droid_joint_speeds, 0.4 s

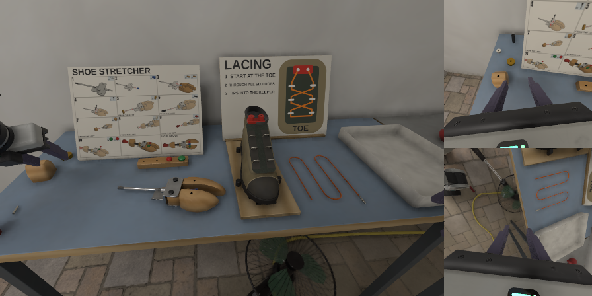R joints 145 78 -121 130 -86 93 -27, 387 -352 144, 32 -11 -94, 91 -22 34, 48. L joints 99 83 -95 106 62 -65 -125, 546 508 87, 60 23 -77, 42 -91 6, 56. Torso joints 239. Base. Head 4 36. Camera 157 7 425, 81 6 -58, 8 -100 0

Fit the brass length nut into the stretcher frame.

[-0.01, 0.01, -0.01, 0.01, -0.02, -0.01, 0.01, 0.62, -0.15, -0.18, -0.04, -0.75, 0.25, 0.63, -0.82, 0.56, 0.008, 0.000, 0.000, 0.000, 0.00, 0.00]
